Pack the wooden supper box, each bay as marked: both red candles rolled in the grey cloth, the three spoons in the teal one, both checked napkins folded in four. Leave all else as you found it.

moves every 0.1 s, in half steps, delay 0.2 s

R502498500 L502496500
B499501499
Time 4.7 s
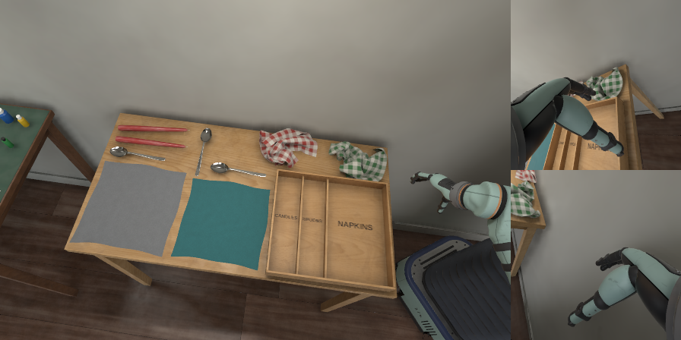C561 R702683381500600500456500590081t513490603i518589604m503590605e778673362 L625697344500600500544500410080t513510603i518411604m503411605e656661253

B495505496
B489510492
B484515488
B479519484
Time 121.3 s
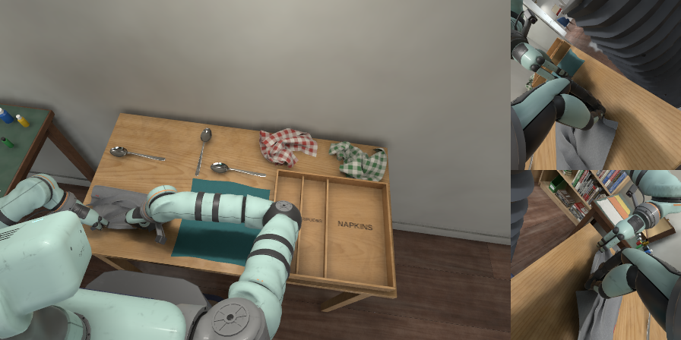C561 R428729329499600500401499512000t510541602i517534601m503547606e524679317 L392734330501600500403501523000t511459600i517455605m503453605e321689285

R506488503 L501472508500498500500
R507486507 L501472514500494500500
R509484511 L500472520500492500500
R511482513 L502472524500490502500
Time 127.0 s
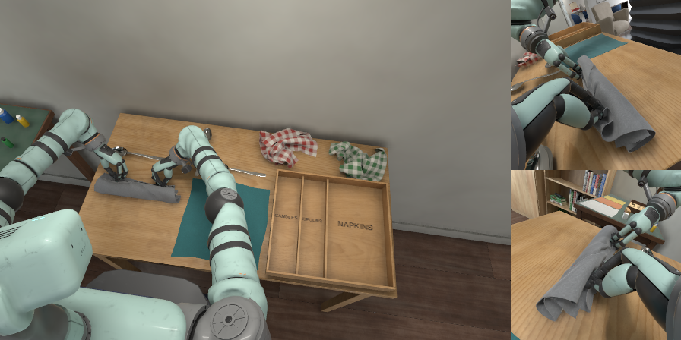C561 R435738365494588453401500513000t510545600i517534601m503548606e489676323 L396737371494589454401500513000t511458600i517455605m502452606e355682329

hold
hold
hold
hold
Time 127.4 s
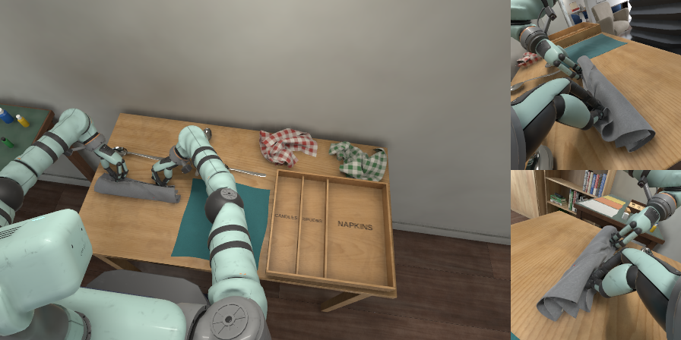C561 R435738365494588453401500513000t510545600i517534601m503548606e489676323 L396737371494589454401500513000t511458600i517455605m502452606e355682329

hold
hold
hold
hold
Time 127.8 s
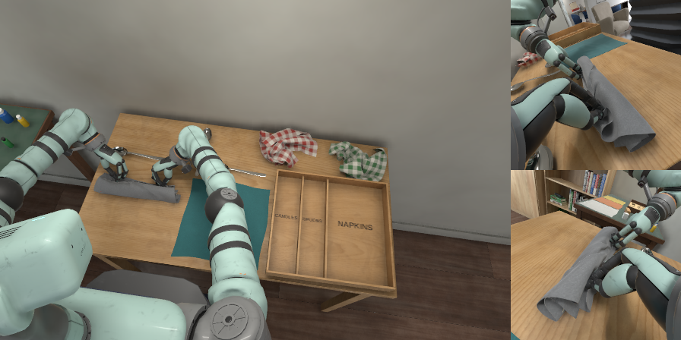C561 R435738365494588453401500513000t510545600i517534601m503548606e489676323 L396737371494589454401500513000t511458600i517455605m502452606e355682329

hold
hold
hold
R506498497 L498500498
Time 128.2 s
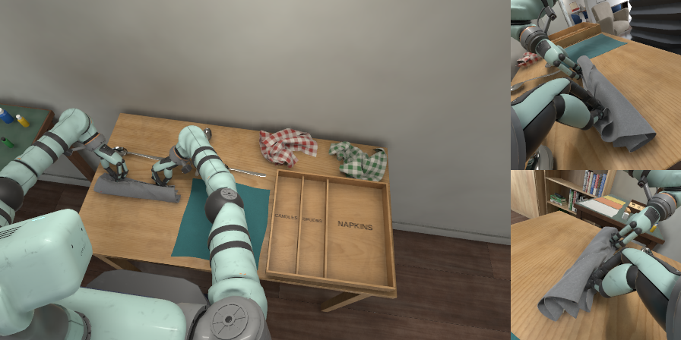C561 R435738365494588453401500513000t510545600i517534601m503548606e489676323 L396737371494589454401500513000t511458600i517455605m502452606e355682329

R508498499 L498502500
R508498497 L496504502
R508498497t505515491 L496504502
Rt504509495i500498498m501490495 L496500500t504490496i499514494m502509496
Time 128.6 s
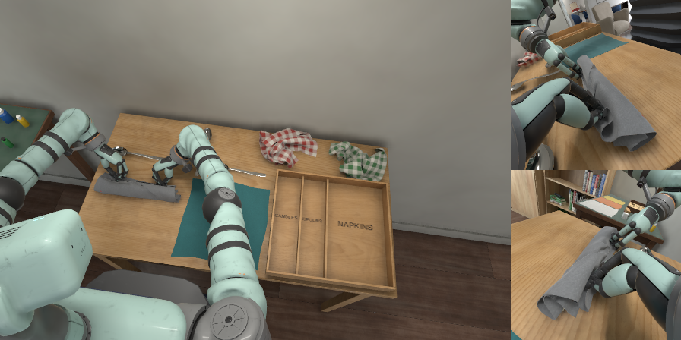C561 R436739366494588453401499513000t510545600i517534601m503549606e488676323 L396738372494589454401500513000t511458600i517455605m502451606e357682330

R506498497t503496501i500507502m501495497 Lt503502501i500503498m501504498
R508498497t502484504i501514504m501502499 L496500498t502513504i501495500m501499499
Rt502482505i500515504 L496500500t503515504i502495500
Rt503479506m500502499 L498498498t504516504i501495500
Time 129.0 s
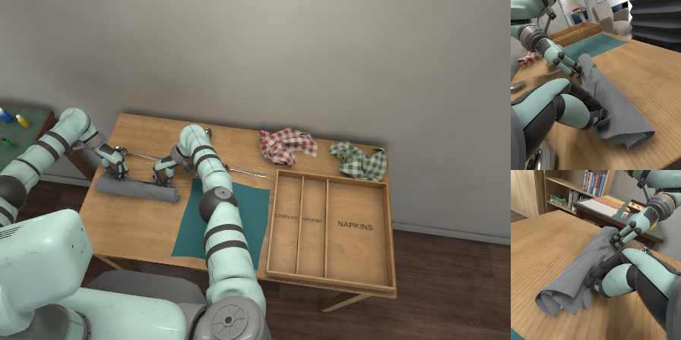C561 R436739367494588453401500513000t510544600i517538601m503549606e486675323 L396738372494588454401500513000t510460601i517454605m503448607e357682330

Rt505480505m500501499 L502496496500500500500t502508502m500500499
Rt502494501i500503501 Lt500502500i500499500
Ri500503500m500502500 Lt499502500i500497500m500497500
R503494494t499502499 L500496498
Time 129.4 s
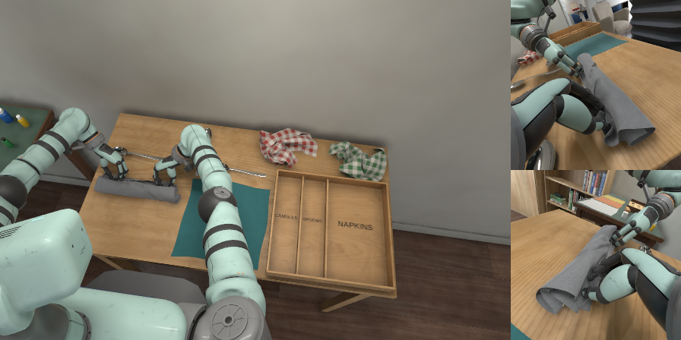C561 R437739367494588453401500513015t514523605i518551605m503551605e485675323 L395738372494588454401500513011t513474605i518449605m503449605e357682330

Rt499500499i500503500m500503500 Lt500503500i500497500m500497500
Rt499498499i500504500m500503500 L500496498t500503500i500497500m500497500
R505494494t500498500
hold
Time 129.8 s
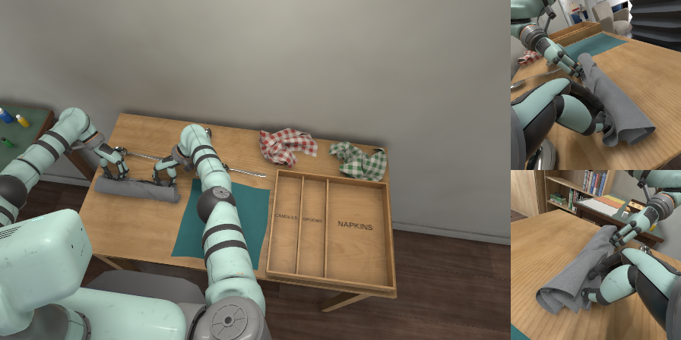C561 R437739367494588453401500513017t513524604i518554605m503554605e485675323 L395738373494588454401500513017t513476604i518446605m503446605e358682330

Rt500497500i500503500m500503500 Lt500503500i500497500m500497500
R505496494 L500496498
R504494498t500498500 L500494500
R504488502508504499500 L500488502508498501500
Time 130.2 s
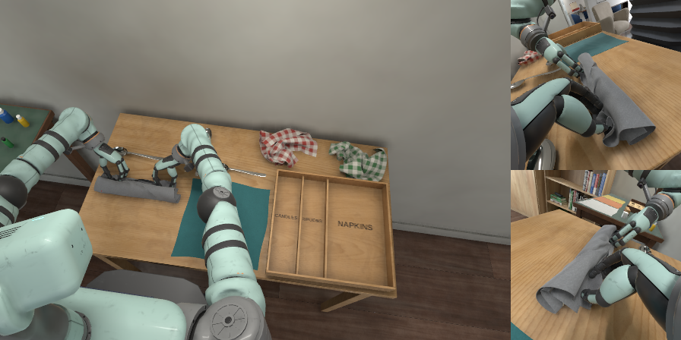C561 R437739367494588453401500513023t513522604i518557605m503557605e485674323 L395738373494588454401500513022t512478604i518443605m503443605e358682331

R504482500514506495500 L500484504516494501500
R508476497516506495500 L501476506518494500500
R508468503518506496500 L499470508518494500500
R506466505520508496500 L497468508520492500500
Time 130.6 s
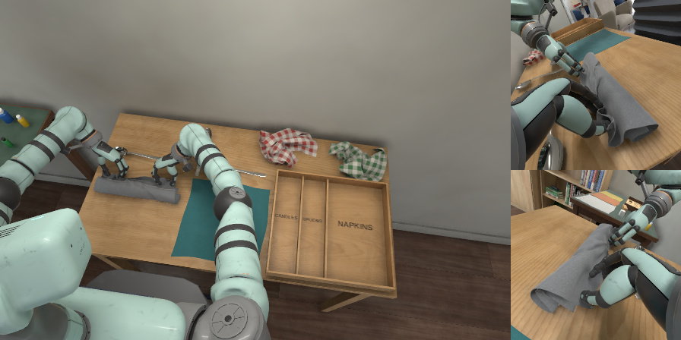C561 R437736368495592462401502516025t513521604i518558605m503558605e499676323 L395736375495592462400499509024t512479604i518442605m503442605e352682328

R506468503518508496500t500498500i500502500m500502500 L497470506520492500500t500502500i500498500m500498500
R504470496514514497500 L496470500516486499500
R505474492512520499500m500502500 L495474493512478499500
R505476484512524499500t500497500i500502500m500503500e550480498 L493476489510474499500t500503500i500497500m500497500
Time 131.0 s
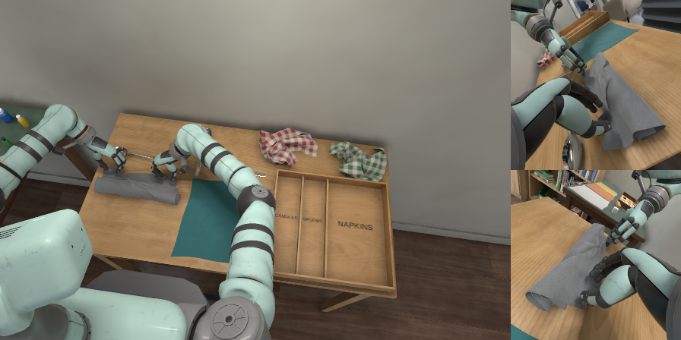C561 R438730370497596474403503522026t513520604i518559605m503559605e508674324 L394730377497597474400497503025t512480604i518441605m503441605e346681325

R506476480510526499500e548474498 L491478485510474499500i500498500m500498500
R506476476510526499500t500496500i500503500m500503500e542474498 L492478481510474499500t500504500i500497500m500497500
R504478474510526499500t500498500e536474497 L490478477510474499500t500502500
R504480472510526499500t500497500i500504500m500503500 L490478475510476499500t500504500i500496500m500496500
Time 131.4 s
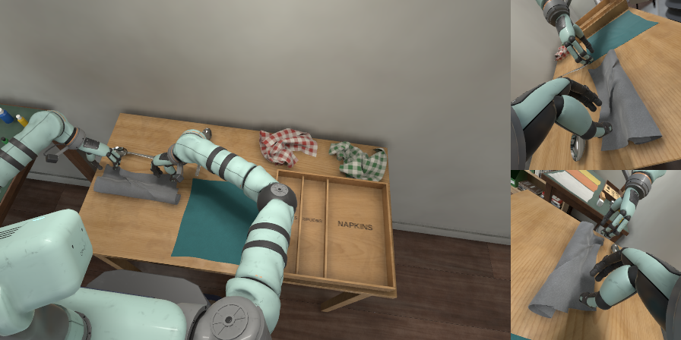C561 R439725367494599485410501543032t512517604i518561605m503562605e522668323 L392725374502599483402499481032t512483604i518438605m503438605e334681316

R505480470510526499500i500502500m500502500 L490478475510476499500t501502500i500498500m500498500
R503480470508526499500t500496500i500504500m500504500 L490480475510474499500t501504500i500496500m500496500
R503482472508526499500t500498500i500502500m500502500 L490482475510474499500t500502500i500499500m500499500
R502484474510524499500t500496500i500504500m500504500 L492484477510474499500t500504500i500496500m500496500e476502460
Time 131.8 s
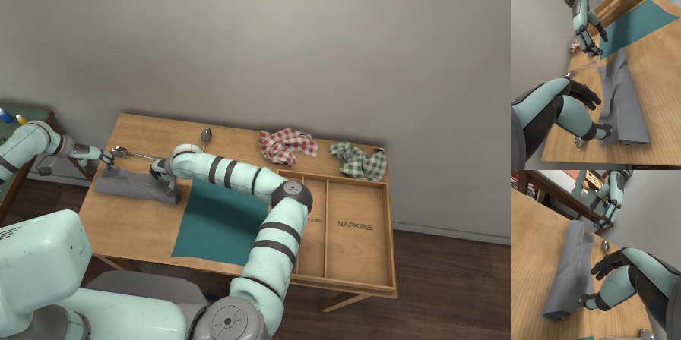C561 R439721361493600494420498560038t512514604i518565605m503565605e528663322 L390721370505600492407502462038t513486604i518435605m503435605e325679306

R502484476510526499500t500498500i500501500m500501500 L494484479510474499500t500502500i500499500m500499500
R502488480510526499500t501496500i500504500m500504500 L495486484510474499500t500504500i500496500m500496500
R501490484510526499500 L497490486510476499500
R501492490508518499500 L499494490508484499500
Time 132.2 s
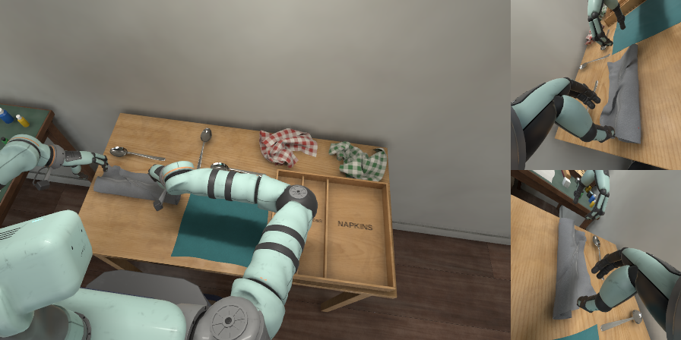C561 R440718357494600503433493574045t512511604i518568605m503568605e530666321 L388718366506600502417506444044t513489604i518432605m503432605e319678297

hold
R502498498t500499500
hold
Rt500499500
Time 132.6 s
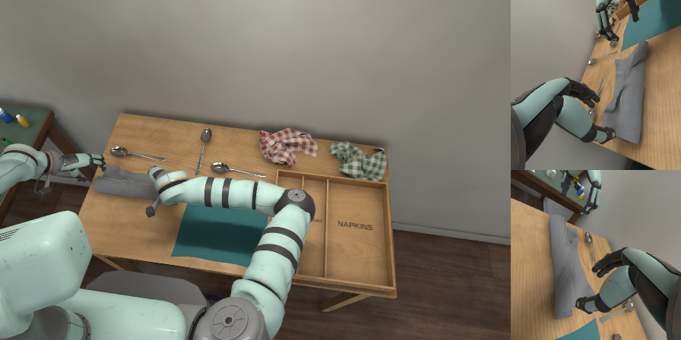C561 R440718356495600507439491579049t513509604i518570605m503571605e529668320 L388718365507600506421509439048t513491604i518430605m503430605e318679294

R492498497500508500500t500499500i500501500m500501500 L496496500
R480500500498520500500 L490496501
R470502503498526500500t500498500i500502500m500502500 L484496505502500498500
R461502505498528500500t500499500i500501500m500501500 L477496508
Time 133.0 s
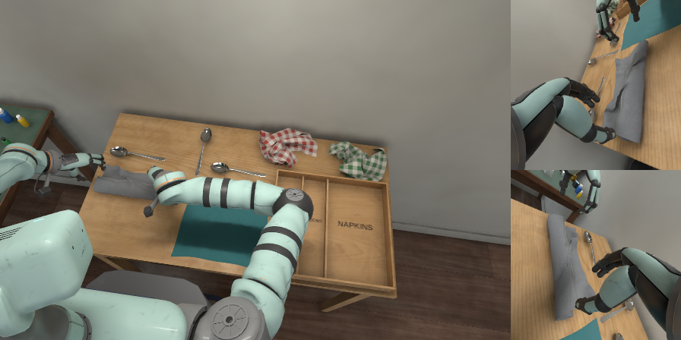C561 R438718356495600507445492583051t513508604i518571605m503571605e526670321 L386718365507600505421509439048t513491604i518430605m503430605e318678294

R457502504498528500500t500498500i500502500m500502500 L475496510500500498500
R453502506500526500500m500501500 L473498510500500498500
R451504506500526498500t500497500i500502500m500502500e427508509 L473498510
R451504506500528498500t500499500i500501500m500501500e423504505 L473496510502500500500
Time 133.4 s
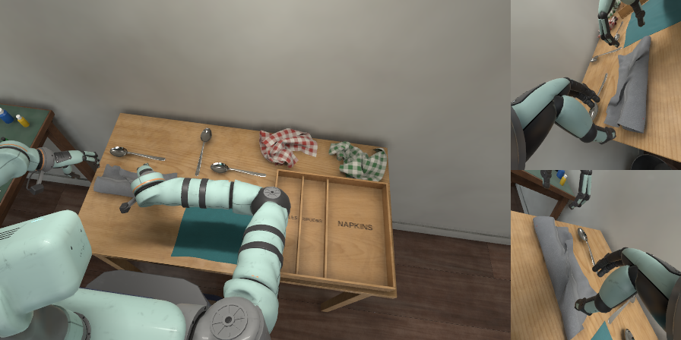C561 R428719358497600506464494593054t513506604i518573605m503573605e512674323 L381718368509599506421511439048t513491604i518430605m503430605e317677292

R453504506500528500500t500497500i500502500m500502500 L473496508502500498500
R453506504498526500500t500499500i500501500m500501500 L475496508502500498500
R459506504498526500500t500497500i500503500m500503500 L477496508
R465506505500526500500t500499500i500501500m500501500 L481496506502500500500
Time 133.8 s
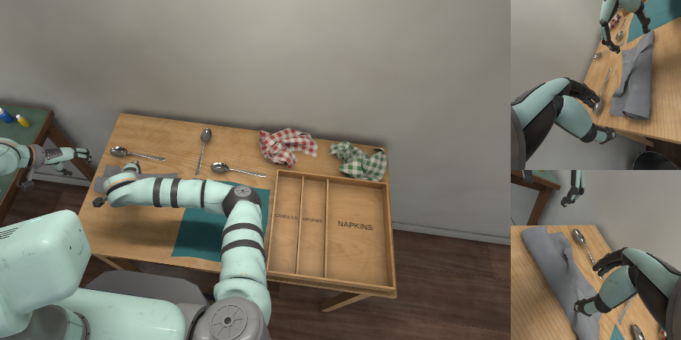C561 R418721360499600505482495598058t513504604i518574605m503574605e500674324 L375718370510599507421512439048t513491604i518430605m503430605e316676291

R474508504500526500500t500497500i500503500m500503500 L488496503502500498500
R482508500500526500500t500498500e450494494 L492496501
R488512499500518500500e466486499
R494516501500508500500e480488500
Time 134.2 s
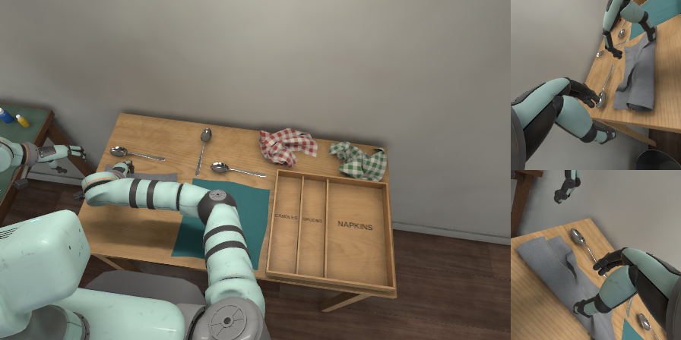C561 R410724361500600503505497600063t513502604i518577605m503577605e483676322 L371718372511599508422514439048t513491604i518430605m503430605e315676290

R498520500498504500500e486488501 L502496498
R500526500e486486503
R498530500500502502500e484486501
R498530500498504502500e482488498
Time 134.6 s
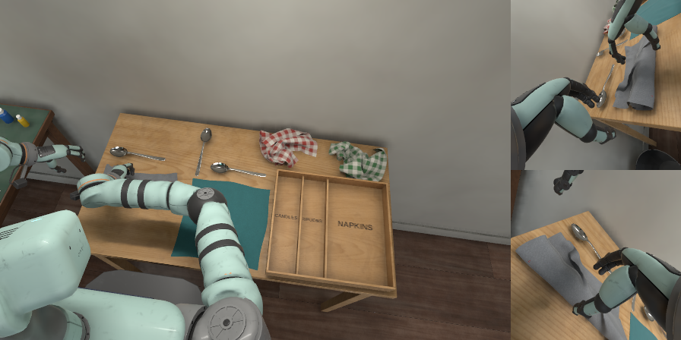C561 R409728361501600502509498600064t513501604i518578605m503578605e480674322 L371718372511599508422514439048t513491604i518430605m503430605e315676290

R498530498e482498496
R500528500498502500500e487508493
R500522500
R500516498500502502500
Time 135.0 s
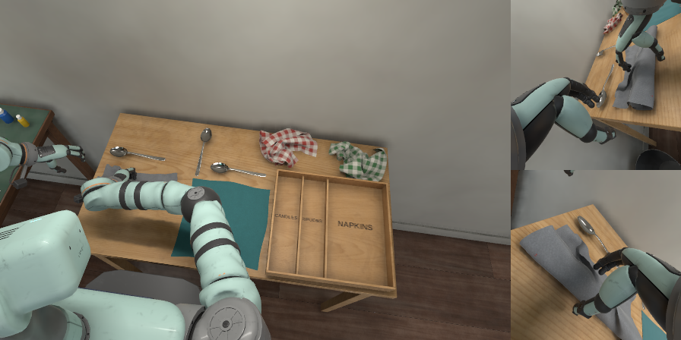C561 R408737362500600500512499599064t513501604i518578605m503578605e476672321 L371718372511599508422514439048t513491604i518430605m503430605e315676290

R502508496
R502502496500502500500
R502498498
hold
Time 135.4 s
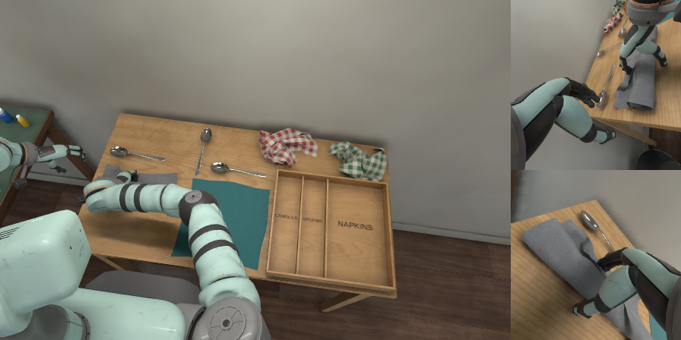C561 R408740362500600500513500599064t513501604i518578605m503578605e475674320 L371718372511599508422514439048t513491604i518430605m503430605e315676290

Rt500502500i500497500m500498500
Rt500504500m500499500
Rt500502500
Rt500501500i500498500m500499500
Rt500506500i500495500m500497500
Rt500502500i500498500m500496500
Rt500505500i500496500m500498500
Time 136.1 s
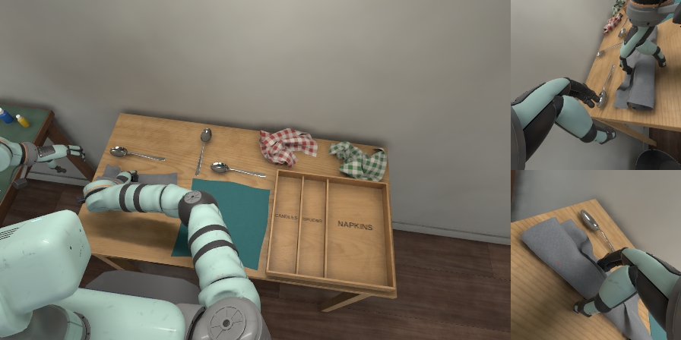C561 R408740362500600500513500599058t513505604i518574605m503576605e475674320 L371718372511599508422514439048t513491604i518430605m503430605e315676290

Rt500501500i500498500m500499500
hold
Rt500506500i500496500m500497500
Rt500503500i500497500m500496500
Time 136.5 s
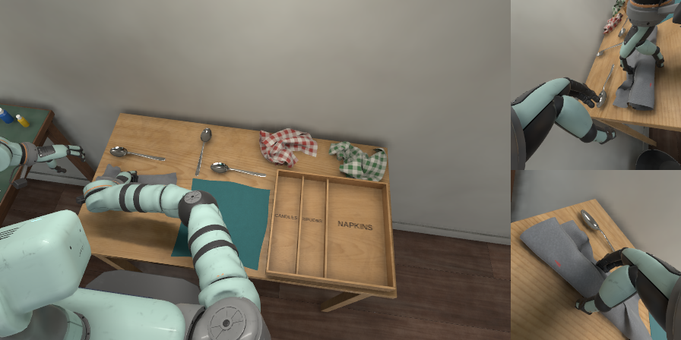C561 R408740362500600500513500599052t513508604i518570605m503574605e475674320 L371718372511599508422514439048t513491604i518430605m503430605e315676290

R502498498m500495500
Rt500503500i500497500m500499500
Rt499500500i500499500m500499500
R502496498
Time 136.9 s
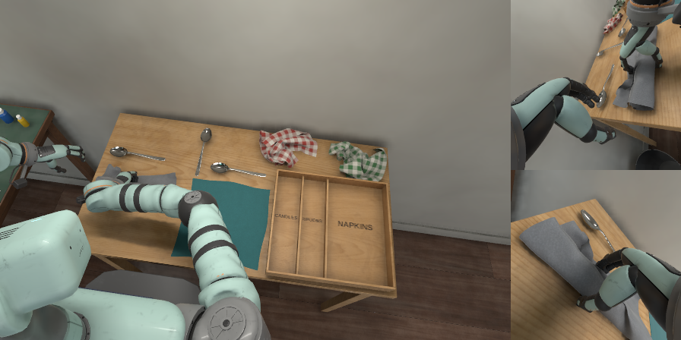C561 R408740362500600500513500599044t513511604i518567605m503569605e475674320 L371718372511599508422514439048t513491604i518430605m503430605e315676290

Rt500505500i500496500m500497500
Rt501511499i500493500m500496500
Rt501514498i500491499m500495499
Rt501513498i500491499m500495499
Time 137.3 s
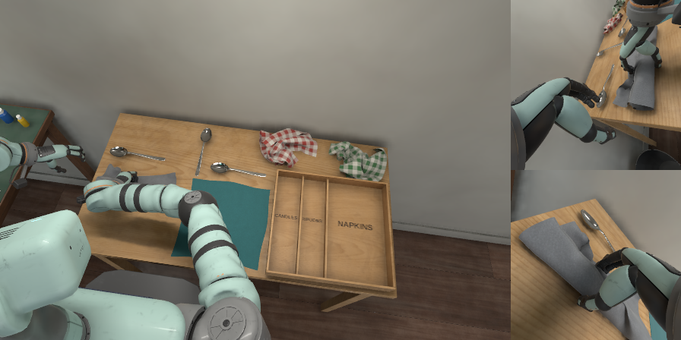C561 R408740362500600500513500599039t513515604i518565605m503567605e475674320 L371718372511599508422514439048t513491604i518430605m503430605e315676290

Rt501513497i500489498m500495499
Rt501512498
hold
Rt501513498
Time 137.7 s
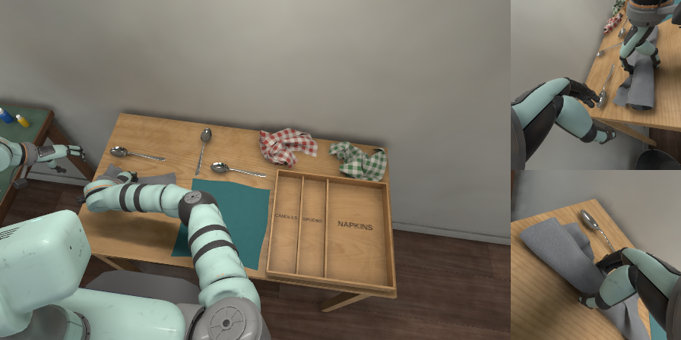C561 R408740362500600500513500599036t513516604i518564605m503565605e475674320 L371718372511599508422514439048t513491604i518430605m503430605e315676290

Rm500496500
hold
Rm500495499
Rt501514497i499489498
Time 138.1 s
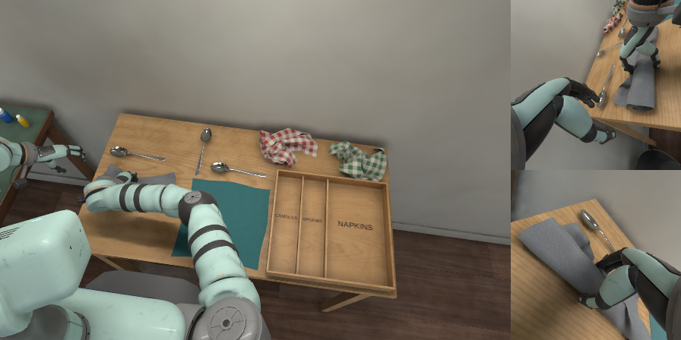C561 R408740362500600500513500599035t513516604i518564605m503564605e475674320 L371718372511599508422514439048t513491604i518430605m503430605e315676290

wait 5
R502492498
R502488498
R502484498
R502482498
R504482498
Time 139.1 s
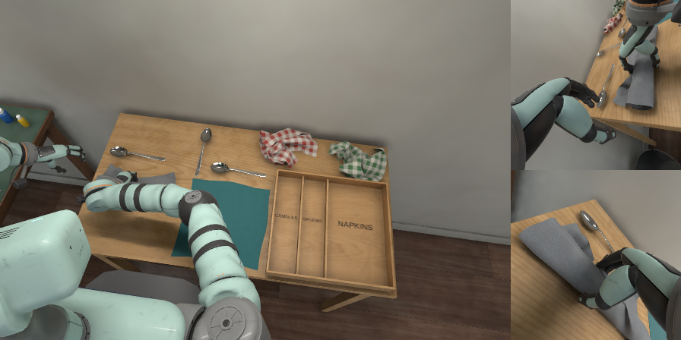C561 R408739362500600500513500599035t513516604i518564605m503564605e476673321 L371718372511599508422514439048t513491604i518430605m503430605e315676290

R504480498
R502480498
R502482496
R502486496
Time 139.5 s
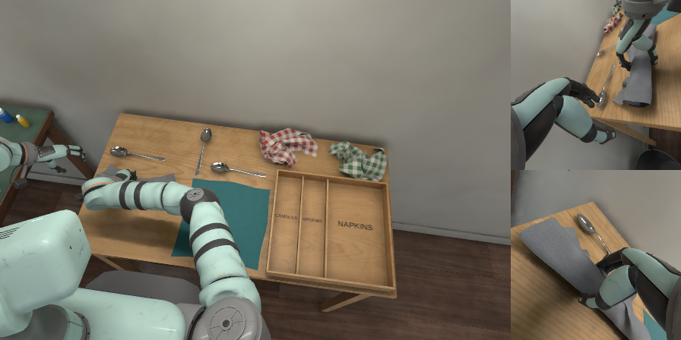C561 R409735362500600500513500599035t513516604i518564605m503564605e477672322 L371718372511599508422514439048t513491604i518430605m503430605e315676290

R502488498
hold
hold
hold
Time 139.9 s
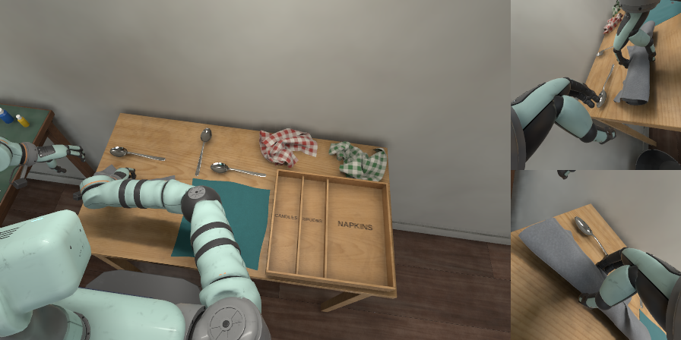C561 R409733362500600500513500599035t513516604i518564605m503564605e477671322 L371718372511599508422514439048t513491604i518430605m503430605e315676290

hold
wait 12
R517474493500492500500e521474516
R531452491500484500500e548460528
R539448487500482500500e560466525
